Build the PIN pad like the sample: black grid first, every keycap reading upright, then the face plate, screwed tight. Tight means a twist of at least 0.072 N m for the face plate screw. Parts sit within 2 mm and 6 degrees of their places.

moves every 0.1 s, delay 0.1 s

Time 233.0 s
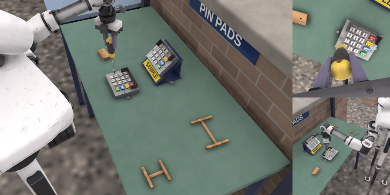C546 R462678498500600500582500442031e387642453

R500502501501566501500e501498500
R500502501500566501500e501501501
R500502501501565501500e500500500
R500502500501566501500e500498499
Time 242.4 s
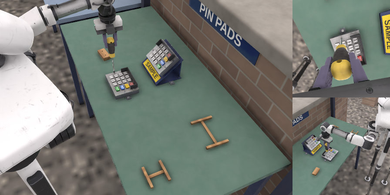C546 R462678498500600499590500543031e387633449

R500502500500460500500
R500503500500487500500
R499503500500521500500
R499502500500547501500e500514506
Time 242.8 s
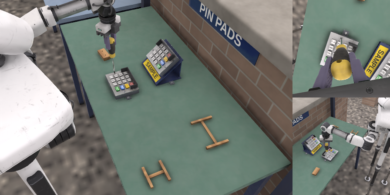C546 R462679498501600500553500585031e386634449

R500502500500562501500e500512505
R500502500500566501500
R499502500500566501500e500515506
R499502501500566501500e501515506
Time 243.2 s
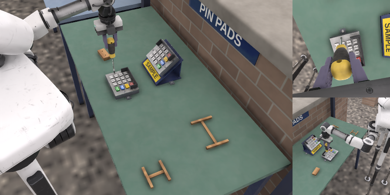C546 R462679498500600500596500528031e386639451

R499502501500566501500e501507503
R499502501500566501500e500500500
R500502500501566501500e500502501
R500502500501566501500e500500500
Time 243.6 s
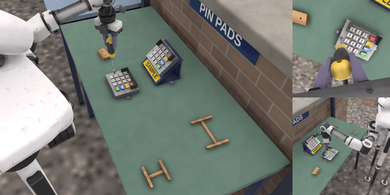C546 R462679498500600500582500442031e387642453

R500502501501566501500e501499500
R500502501500566501500e501502501
R500502501500566501500e500500500
R500502500501566501500e500497499
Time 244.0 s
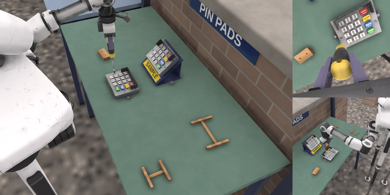C546 R462679498500600500507500400031e387642453

R500502500501566501500
R500502500501566501500e499499499
R500502501500566501500e500498499
R500502500500566501500e499502500
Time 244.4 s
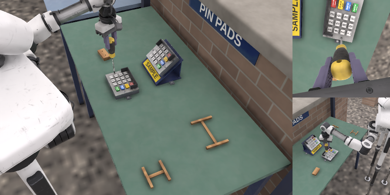C546 R462679498500600500426500432031e387643453

R500502500501565501500e499499499
R500502500501565501500e499499499
R500502500501566501500e500506502
R500502500501562501500e500512504
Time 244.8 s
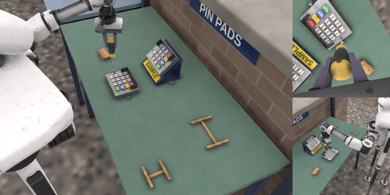C546 R462679498500600500401500514031e387642453

R500502500500541501500
R500502500500518500500
hold
hold
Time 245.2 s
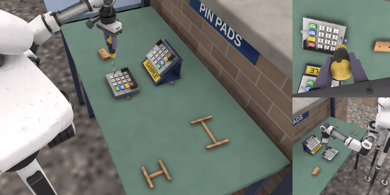C546 R462679498500600500426500567031e387645454

R500500500
R500498500500496500500
R500498500500475500500e500493498
R500498501500452500500e500487496
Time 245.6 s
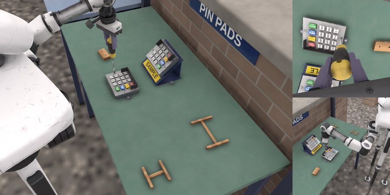C546 R462679498500600500423500564031e387645454

R500499501499439500500e499484494
R499500501499436500500
R499500500499435500500e499484493
R499500500500435500500
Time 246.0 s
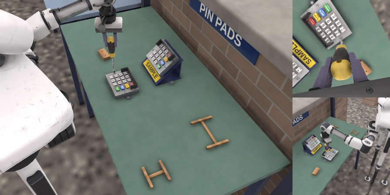C546 R462678498500600500401500487031e387640452

R499499500500435500500e500481492
R499500500500435500500
R499500500500435500500e501493497
R500500500499435500500
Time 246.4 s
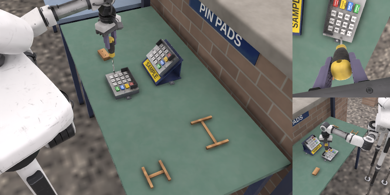C546 R462678498500600500448500415031e387633449

R500500500499435500500e501500500
R500500500499435500500
R500500499500436500500e500499500
R499500499500435500500e499500500
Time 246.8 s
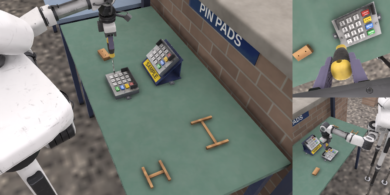C546 R462678498500600500534500406031e387633449

R499500499499435500500e499503501
R499500500499435500500e500502501
R500500500499435500500
R500500499499435500500e500501500
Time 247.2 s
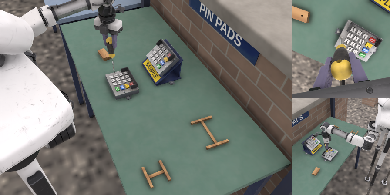C546 R462678498500600500594500467031e387633449

R500500499499435500500
R501500500499436500500e500502501
R500500500499435500500
R500500500500439500500e499505502
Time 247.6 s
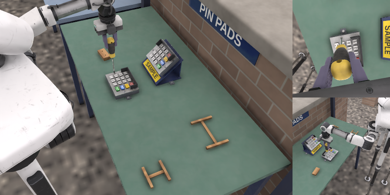C546 R462678498500600499585500553031e387633449

R500501500500460500500
R500503500500487500500
R500503500500521501500
R499502500500548501500e499513505
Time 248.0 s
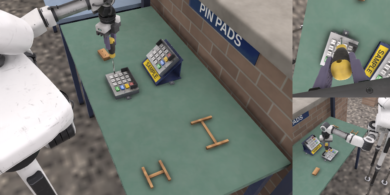C546 R462679498501600500555500583031e387634449

R499502500500562501500e500512505
R499502500500565501500
R500502500501566501500e501514506
R500502500500566501500
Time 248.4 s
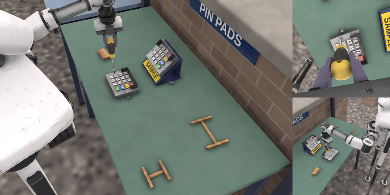C546 R462679498500600500599500517031e386639451

R499502501500566501500e500503501
R499502501500566501500e500499500
R499502501500566501500e500502501
R500502501501566501500e500500500
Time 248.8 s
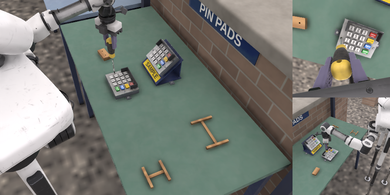C546 R462679498500600500575500434031e387642452

R500502501501566501500e500499499
R500502500501566501500e500503501
R500502500501566501500e500499500
R500502501500566501500e500499500
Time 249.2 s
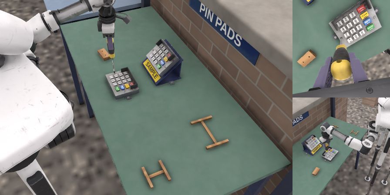C546 R462679498500600500496500400031e387643453

R500502501500566501500e501502501
R500502500501566501500e500499499
R500502500501566501500e499500499
R500502500501566501500e499502500
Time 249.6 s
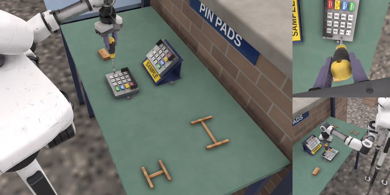C546 R462679498500600500420500440031e387642453

R500502500501566501500e500499500
R500502500501562501500e500500500
R500502500500542501500
hold
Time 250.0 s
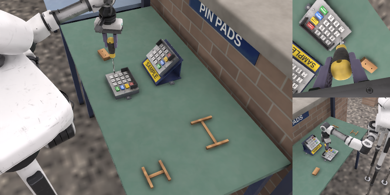C546 R462679498500600500402500520031e387642453

R500502500500505500500
hold
hold
R500496500500502501506
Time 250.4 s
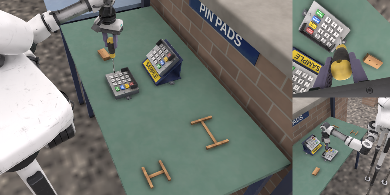C546 R462679498500600500404500527031e387643453

R502489499500501501500
R510481490500496501500e509485500
R521475478499489502500e516477501
R534486465498475505500e525474503
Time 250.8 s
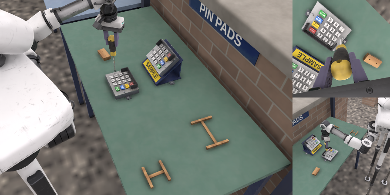C546 R464676497500600500403500526031e388641453

R543497458498461509500e535472504
R547502454499453511500e542469503
R546502453500450512500e546469501
R546503454502450512500e549482506
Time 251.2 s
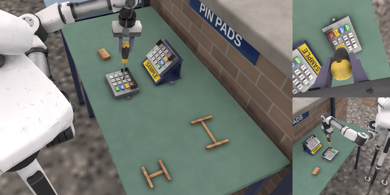C546 R481672479488599496405487472031e401630454

R546504454504450513500e552499512
R546504454506450514500e556502510
R546503454507450515500e558501505
R546502454509451515500e561500500
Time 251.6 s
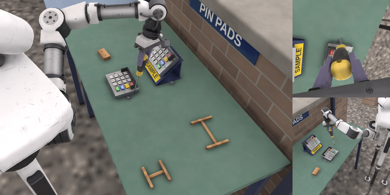C546 R500674461474596490448477418031e422626457

R546503454511452516500e562500496
R545509455513453517500e562500491
R543515457513456517500e559507491
R534528467511466513500
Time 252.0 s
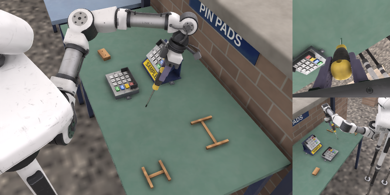C546 R518676442461591484513488401031e447625456

R522536479507478508500
R510534491504489503500
R505525498
R508518504502500497500
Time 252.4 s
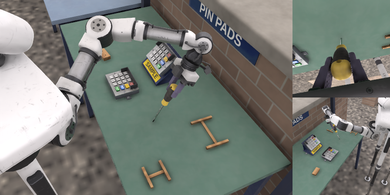C546 R526689434457588482539500408031e461631454

R516516507502500494500
R523521511504500490500e503506501
R527524512505500488500e503507501
R527527513506501486500e502508502
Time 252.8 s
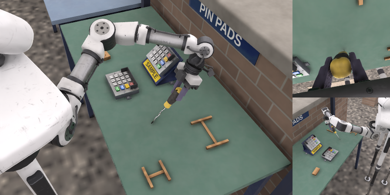C546 R533696437464592484540500408032e464635455

R527531513506501486500e501511504
R524535512506500486500e498511505
R522536510506500486500
R517535508506500487500
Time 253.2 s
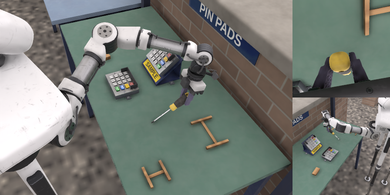C546 R543709442481598492539500408032e465639456

R513533506505500488500
R508529504504500490500
R506523503503500492500e493507505
R504516502502500494500e495503503
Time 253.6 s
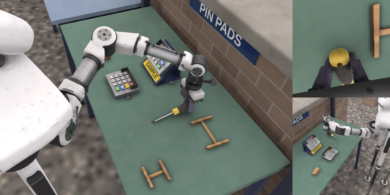C546 R548721444495600498539500408032e463644459

R502511501502500496500
hold
hold
R500500500
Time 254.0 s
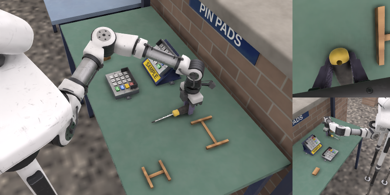C546 R548725444499600500539500408031e462645459

hold
hold
R500500500500500499519
hold
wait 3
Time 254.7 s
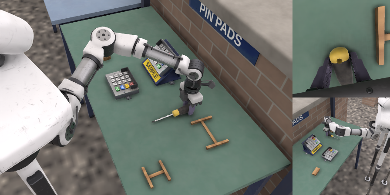C546 R548725444500600500539500408044e462645460

hold
R500495500
R500485500
R500471500
